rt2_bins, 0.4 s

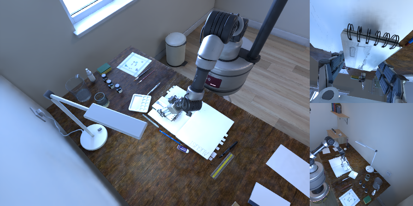R 506 -83 78, -1 -64 -77, 100 -1 0, 96. Camera 884 284 948, -34 -42 -84, -67 74 -10

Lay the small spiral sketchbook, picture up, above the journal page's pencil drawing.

0 128 128 120 128 128 128 76
